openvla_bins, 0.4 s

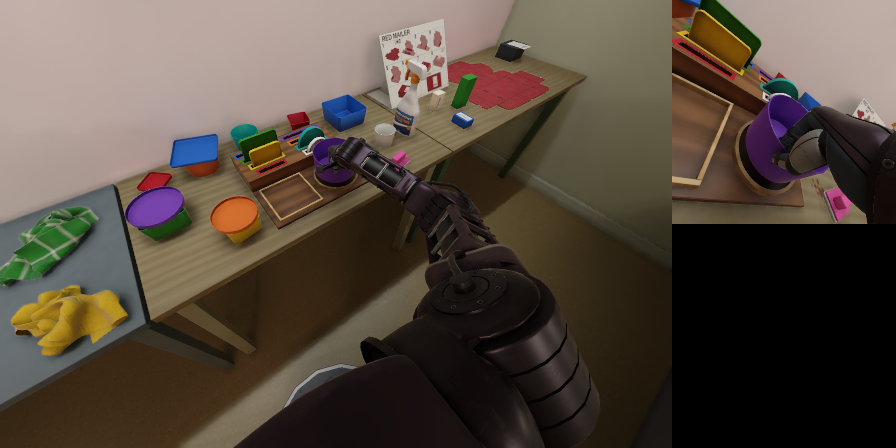R -6 -176 783, -5 42 90, -24 -88 40, 0, tips 12 31 104, 19 43 106, 4 41 103, -11 40 103, -23 41 92. Base. Head -36 53. Camera 627, 0 -60 -80

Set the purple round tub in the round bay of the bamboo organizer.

128 131 134 125 129 127 0 128 128 128 128 128 128 128 127 128 128 128 128 128 128 128 128 128 128 128 128
